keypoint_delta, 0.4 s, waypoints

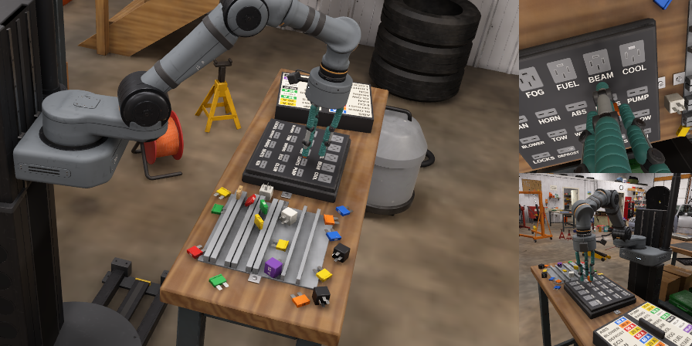R 222 846 1400, -7 100 2, 27 4 -96, 34. Base. Camera 927, 6 55 83, 99 -11 0

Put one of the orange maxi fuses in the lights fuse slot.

R501504498500501490495501513 B500500500
